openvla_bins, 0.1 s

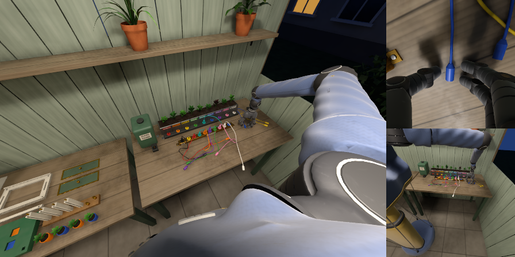R 483 -29 1188, 1 67 75, 100 2 -3, 34, tips 0 -29 176, 15 28 178, -15 28 178. Base. Camera 1737, 0 -66 -75

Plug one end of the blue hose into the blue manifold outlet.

128 128 128 128 128 128 43 128 128 128 128 128 128 128 128 128 128 128 128
